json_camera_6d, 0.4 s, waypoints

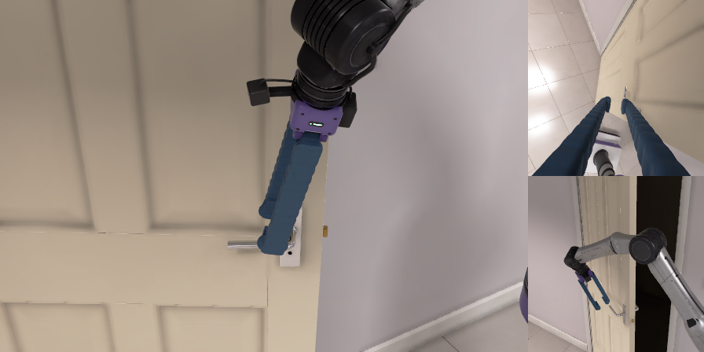R 17 77 978, -17 59 79, 3 -79 61, 36. Camera 1688, 0 -86 -50
{"arm": {"position": [0.017, 0.077, 0.978], "rotation": [-0.986, -0.126, -0.112, 0.033, -0.794, 0.607], "gripper": 0.036}}

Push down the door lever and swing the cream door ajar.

{"arm": {"position": [0.022, 0.078, 0.969], "rotation": [-0.987, -0.121, -0.105, 0.033, -0.793, 0.609], "gripper": 0.036}}
